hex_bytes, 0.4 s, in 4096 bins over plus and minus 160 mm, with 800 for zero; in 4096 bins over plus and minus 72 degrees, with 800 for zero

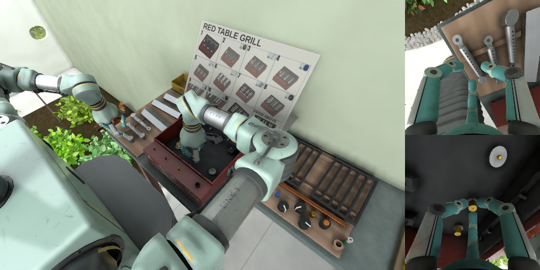R -74 636 435, -6 100 -6, -73 -9 -68, 21, tips 0 -18 146, 17 8 146, -15 10 146. L -401 622 574, 7 99 10, 58 -12 81, 38, tips 0 27 147, 23 -13 146, -23 -13 146. Base. Camera 676, -5 77 64, 100 7 0

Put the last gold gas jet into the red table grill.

8088126C57FE8027F9DDA8008007F97DD7F57F481C7E77F4800800800800800800BC2800800800800800800800800800800800800
